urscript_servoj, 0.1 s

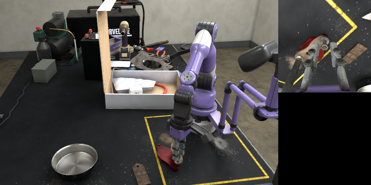R joints -56 17 110 0 52 104, 168 254 78, 0 0 -100, 74 67 0, 22. Camera 385 883 658, -12 -87 -48, -99 14 0
servoj([-0.9846, 0.3046, 1.9272, -0.0041, 0.9129, 1.8193])
rq_move(188)

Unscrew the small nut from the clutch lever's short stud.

servoj([-0.9834, 0.3034, 1.9290, -0.0059, 0.9108, 2.3256])
